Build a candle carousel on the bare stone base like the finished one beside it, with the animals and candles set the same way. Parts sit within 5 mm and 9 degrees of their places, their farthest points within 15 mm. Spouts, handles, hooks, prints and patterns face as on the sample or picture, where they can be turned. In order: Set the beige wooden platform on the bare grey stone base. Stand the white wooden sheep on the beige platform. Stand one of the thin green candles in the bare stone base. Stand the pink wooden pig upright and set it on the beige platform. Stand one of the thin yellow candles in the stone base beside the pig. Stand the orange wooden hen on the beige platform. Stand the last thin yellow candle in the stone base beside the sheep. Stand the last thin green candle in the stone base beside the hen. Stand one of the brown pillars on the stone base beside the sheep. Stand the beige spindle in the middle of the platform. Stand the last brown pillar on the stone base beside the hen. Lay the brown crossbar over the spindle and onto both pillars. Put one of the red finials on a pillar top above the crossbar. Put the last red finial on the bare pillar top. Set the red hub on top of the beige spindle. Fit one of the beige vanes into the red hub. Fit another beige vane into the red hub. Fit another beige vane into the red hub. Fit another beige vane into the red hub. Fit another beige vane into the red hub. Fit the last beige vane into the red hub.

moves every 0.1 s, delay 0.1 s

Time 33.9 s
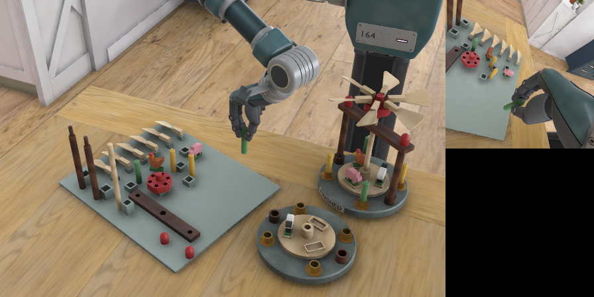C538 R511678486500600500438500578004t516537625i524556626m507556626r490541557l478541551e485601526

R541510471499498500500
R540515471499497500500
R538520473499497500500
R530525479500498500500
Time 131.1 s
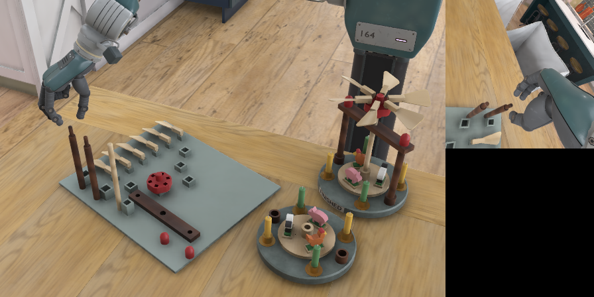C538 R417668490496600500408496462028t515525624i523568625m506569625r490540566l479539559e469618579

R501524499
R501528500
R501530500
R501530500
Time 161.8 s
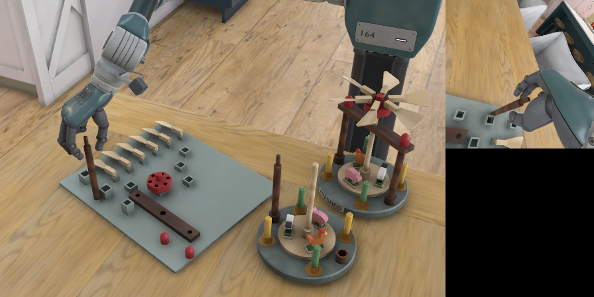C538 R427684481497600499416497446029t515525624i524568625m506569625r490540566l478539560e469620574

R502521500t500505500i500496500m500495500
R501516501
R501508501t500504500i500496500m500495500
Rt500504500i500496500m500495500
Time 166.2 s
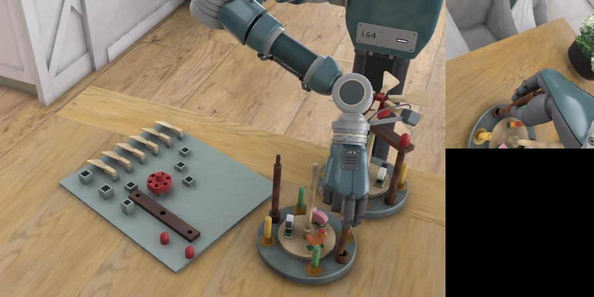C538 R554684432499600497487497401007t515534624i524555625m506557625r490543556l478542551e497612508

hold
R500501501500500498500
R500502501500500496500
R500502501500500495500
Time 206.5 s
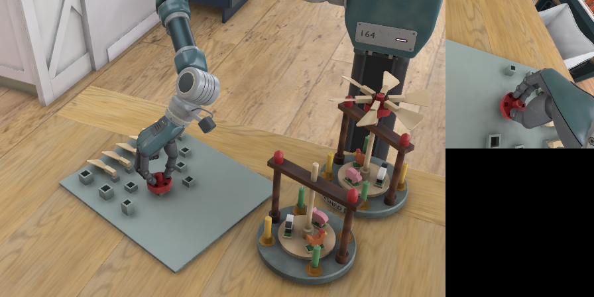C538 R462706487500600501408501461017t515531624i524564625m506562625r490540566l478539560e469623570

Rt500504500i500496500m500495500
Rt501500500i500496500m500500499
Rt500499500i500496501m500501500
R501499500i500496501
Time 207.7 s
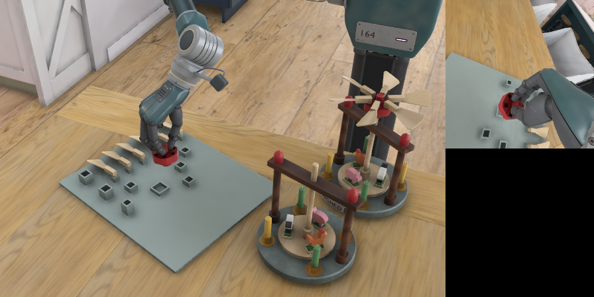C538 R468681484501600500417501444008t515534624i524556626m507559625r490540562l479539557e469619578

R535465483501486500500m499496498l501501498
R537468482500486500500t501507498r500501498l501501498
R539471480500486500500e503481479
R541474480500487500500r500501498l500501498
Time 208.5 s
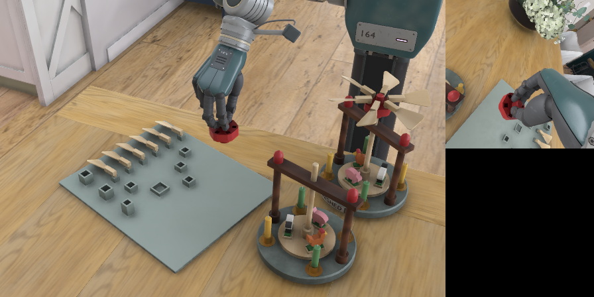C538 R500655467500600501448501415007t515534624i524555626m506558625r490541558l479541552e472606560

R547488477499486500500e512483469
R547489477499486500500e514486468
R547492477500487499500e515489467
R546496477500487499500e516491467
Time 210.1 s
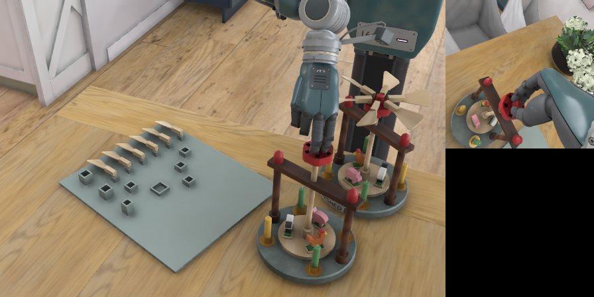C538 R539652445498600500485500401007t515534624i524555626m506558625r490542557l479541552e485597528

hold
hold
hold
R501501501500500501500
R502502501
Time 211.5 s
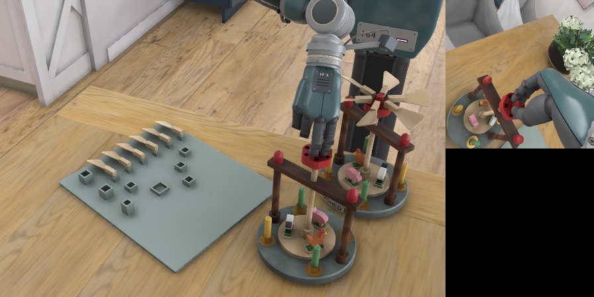C538 R539654445494600500483499401006t514535624i524555625m506558625r490543556l478541551e486597527

R502510501
R502511501500502501500
R501510501
hold
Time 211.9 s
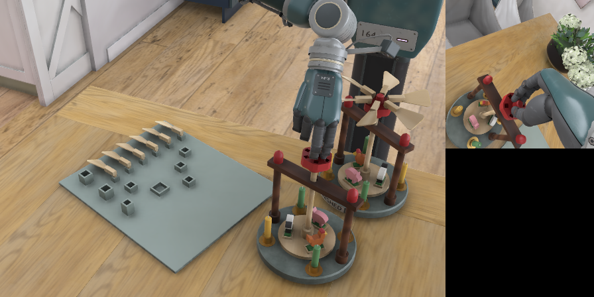C538 R539656445493600499481498402006t514535624i523554625m506558624r490543556l478541551e487598526

hold
hold
R500507501501501499500
R500508501502501498500t501512497
R500508500502501498500
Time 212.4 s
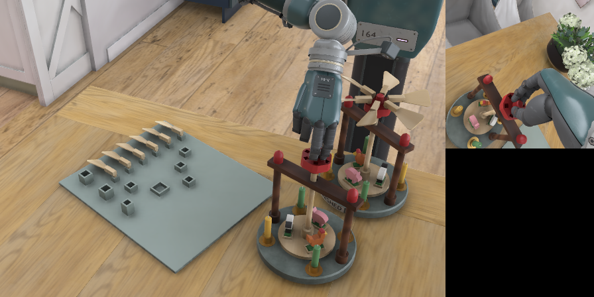C538 R539656445494600499480498402006t514535624i523554625m506558624r490543556l478541551e487598526

R500508500502501498500
hold
hold
R501504501t501509497i499497499m500496498
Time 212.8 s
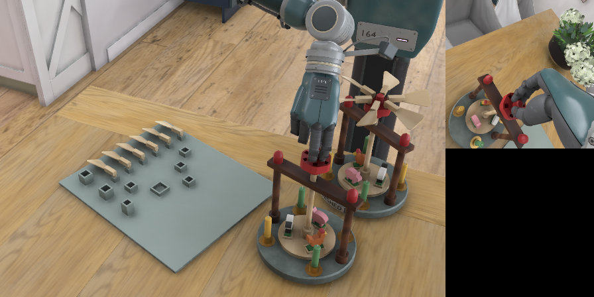C538 R539657445497600501479500402006t514535625i523554625m506558624r490543556l478541551e486599526

R501501502t500503499i500499499m500498499
R501500501501500500500t500499500i500501500m500501500
R501500501t500499500i500501500m500501500
Rt500498500i500502500m500502500
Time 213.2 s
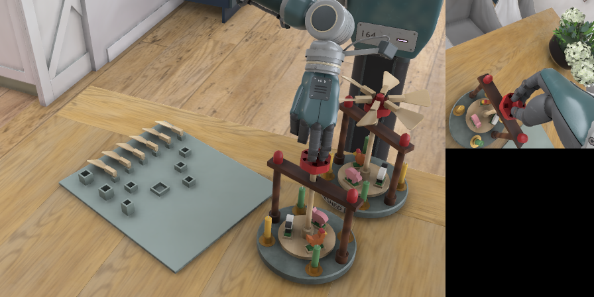C538 R539656445497600502479501402008t514534625i524555625m506559624r490543556l478541551e486599526

R502500501t500498500i500502500m500502500
Rt500495500i500508500m500506500r500499501l500499501
Ri500508500r500498504l501498503
Rt501497500m500503501l501498505
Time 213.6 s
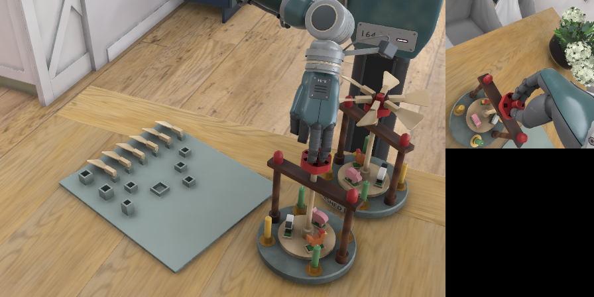C538 R539656445497600502479501402017t514530625i524561625m506563624r490542557l478541552e486598526

R501499501r500499507
R501494501t501500500
R501488501r500500504l500500502
R502486501e502490504
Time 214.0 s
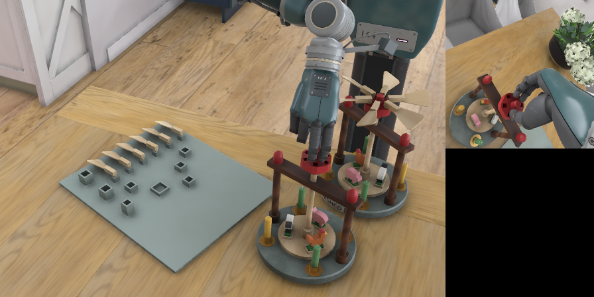C538 R539654445497600502479501402022t515528625i524565625m506565625r490540564l479539556e486598526

R502487501r500500502l500500502
R502492500
Rl500500502
hold
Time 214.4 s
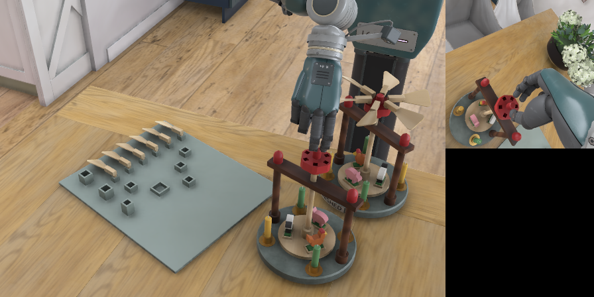C538 R539650445497600502479501402022t515528625i524565625m506565625r490541566l479539559e487595527

R501501501
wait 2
Rt500499500i500502501
Rt500491502i499512503m500492494
Rt500476502i497526502m499481477
Rt500466499i496533498m500480461
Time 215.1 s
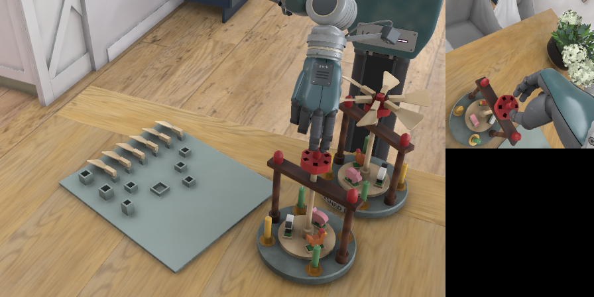C538 R539650445497600502479501402025t515526625i524569627m506563624r490541566l478539560e487595527

Rt500470497i493527496m500489464
Rt500482496i494515496m501499476
Rm501500488
hold
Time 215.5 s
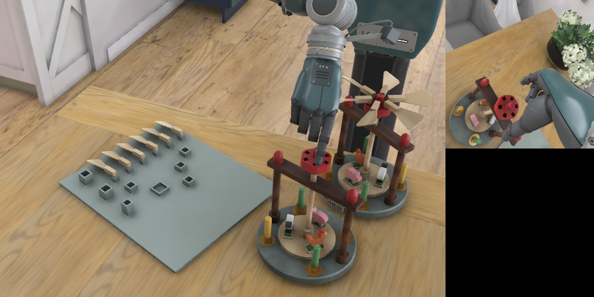C538 R539650445497600502479501402069t515490624i517604624m506544581r490541566l478539560e487595527

Rm500499497
Rm500500499
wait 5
R500499501t500502501i500498501
R495494505500501500500t500512502i500488502
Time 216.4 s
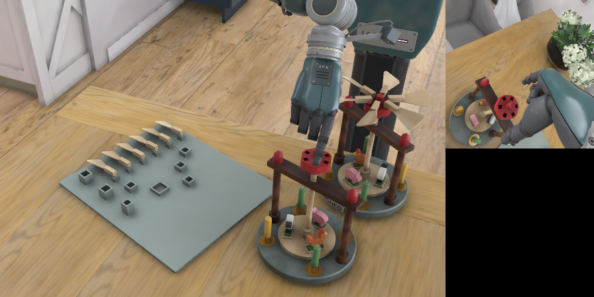C538 R539650445497600502479501402071t515488623i515606624m506543575r490541566l478539560e487595527

R487489512500503500500t500517502i500483502
R474490521499504499500i500486500
R463494529500505499500t500509500i500490500
R457499533500506499500t500509499i500489500
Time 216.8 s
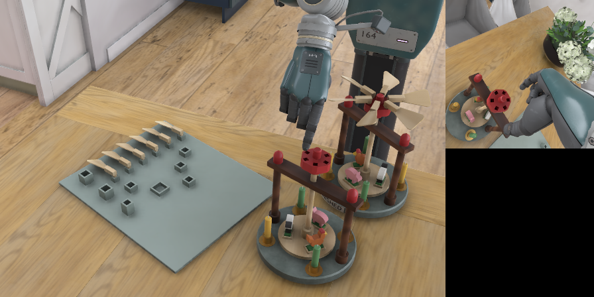C538 R533646450497600502475501403048t515504625i515589626m506543575r490541566l478539560e483595534

R457503533500506499500t500510499i500488500e480511548
R458506532500506499500t500510500i500489500
R458507532500506499500t500510500i500488500
R458510532500506499500t500509500i500489500
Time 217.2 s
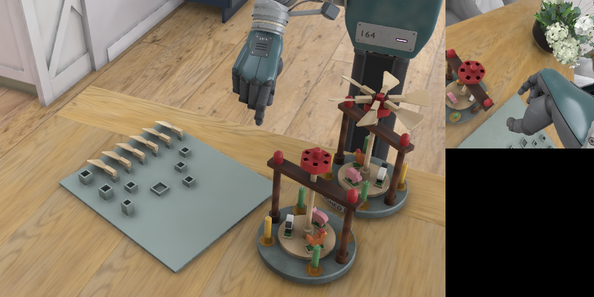C538 R513646464500600501467501406030t515515624i515576626m506543575r490541566l478539560e474601555

R458512532500506500500t500509500i500494500
R458513532500506500500t501500500
R459515532500506499500t501504499i501493498m500500498r500500499l501500499
R459517531499506499500t500502500i500498500m500500499r499500500l501500500
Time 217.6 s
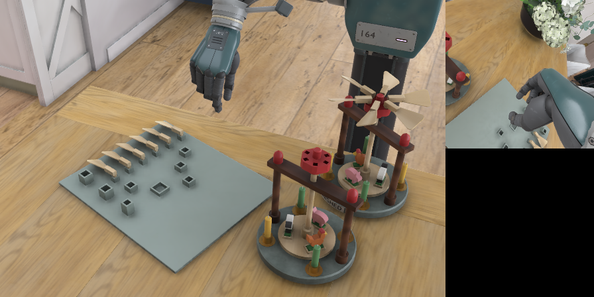C538 R494651479501600501458501409016t515524625i515566626m506543575r490541566l478539560e470612576

R460519530499506500500t500504500
R461521530500506500500t499503501m500500501
R461523530500506499500t500502499i500497499
R462526528499505499500t500502500i499500500
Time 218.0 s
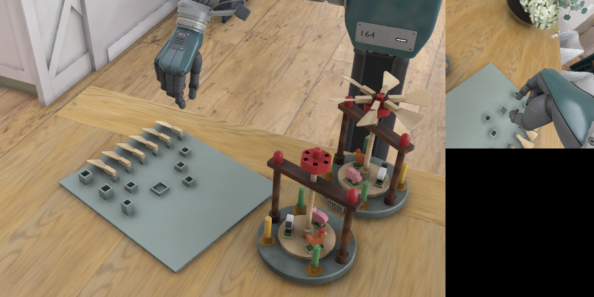C538 R476659492503600500450501413012t515527624i516564626m506543574r490540566l479539560e472622594

R464529527499505499500
R466533526499506499500e513516525
R468536524499506500500e512516522
R473540521499506500500
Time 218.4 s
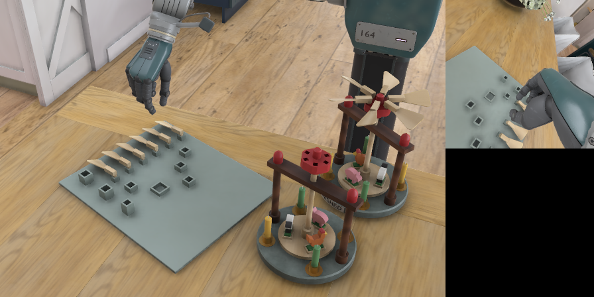C538 R460672504505600498443501418010t515529624i515564626m507543574r490540566l479539560e477630608

R477545518499506499500
R484549513499506499500
R490547507499506500500
R496537503500504500500
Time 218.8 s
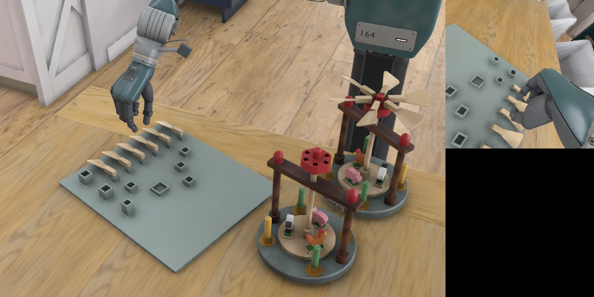C538 R449691512506600496436501423010t515529624i515564626m507543574r490540566l479539560e480632613

R500525501500503500500
R502513500
hold
hold
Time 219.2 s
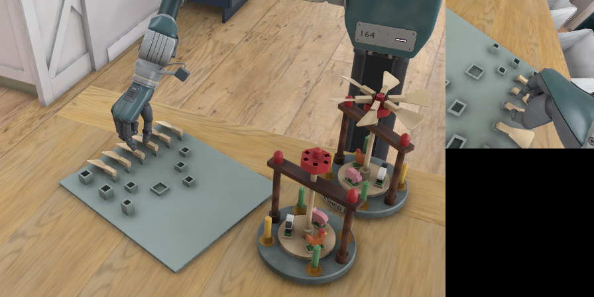C538 R448703513506600496433501426010t515529624i515564626m507543574r490540566l479539560e479631610

hold
R501508499
R501515498499500499500t500503500i501496500
R502517498t500505500i501494500
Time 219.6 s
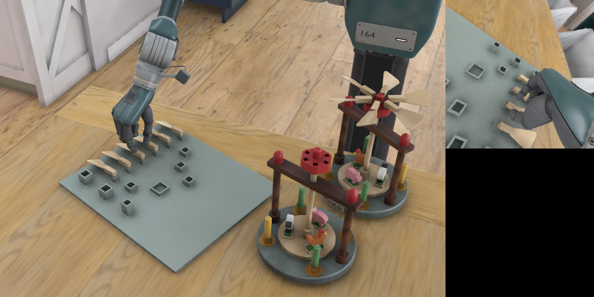C538 R448705513506600496433501426010t515529624i515564626m507543574r490540566l479539560e478631610

R502514498t500505500i501494500
R502508500t500505500i501494500
Rt500505500i501494500
Rt500502499i500497499
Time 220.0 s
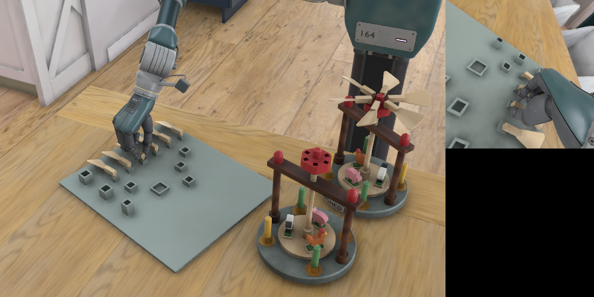C538 R448710512507600495433501426001t515534625i516558626m506543574r490540566l479539560e477630607

R502501500t500508497i501491496m500500498r500500498l500500499
Rt501514495i502486494m500500497r500500497l500500497
Rt502516495i503484494m500500497l501500497
R501499500m500500497r500500497
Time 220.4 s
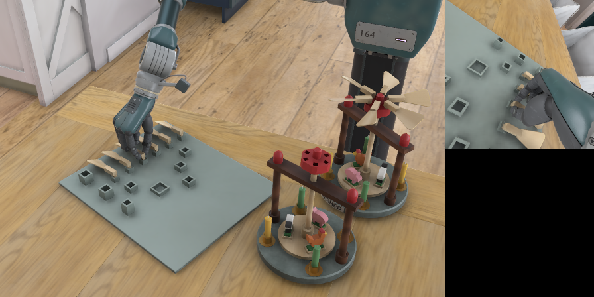C538 R449710512507600495433501426000t515535624i516556625m507544572r490540564l479539558e477630607

R501490501t501515495m500500497r500500497l501501497
R501479501m500500497
R503465500m500500497r500500497l500500498
R505455498501500500500t502514495m500500497r500501497l500500498
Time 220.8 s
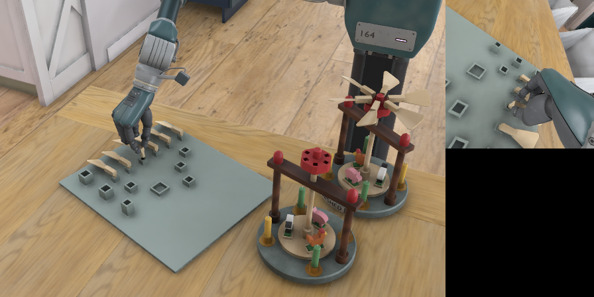C538 R448704512507600495433501426000t515536624i517556626m507544568r490540561l479540555e478631609

R511452494
R517454489501500501500t503514495m500500497r500501497l500501498
R523457485501500501500
R528460482
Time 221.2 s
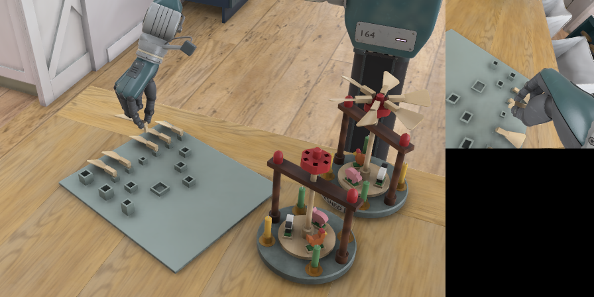C538 R453683509506600496433501426000t515536624i517556626m507544565r490541558l478540552e479631611

R531464479501500500500m500501498r500501499l500501499
R533468477502500500500
R536471475
R537474474501500501500
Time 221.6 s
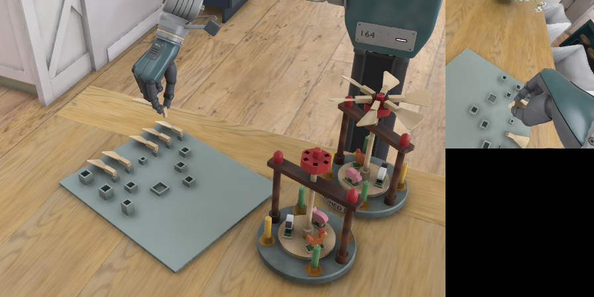C538 R467667499506600498433503426000t515536624i517556626m507545563r490542556l478541551e475627603

R539477474
R540479473
R540481472501500500500t504514495r500501499e494477457
R540483472e497475456
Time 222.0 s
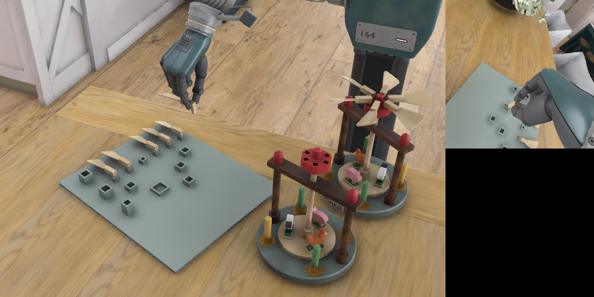C538 R483657487505600499433503426000t515536624i517556626m507545562r490542556l478541551e470620586

R541484472e501476454
R542487471501500500500e504477452
R543488471
R543490471500500501500
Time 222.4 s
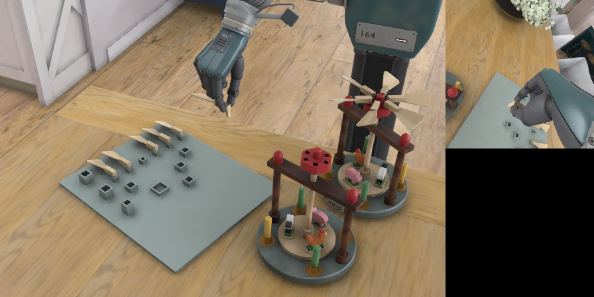C538 R501651474505600500432504426000t516536624i517557626m507545562r490543556l478541551e470609565

R543492471
R543494470501500500500
R543497470501500500500e523482453
R542500471
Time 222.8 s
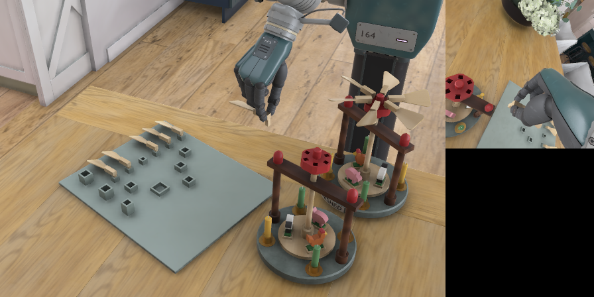C538 R519647461504600502432504427000t517536624i517557626m507545562r490543556l478541551e477602543

R537504474
R531508479500500500500
R519511487
R509511495
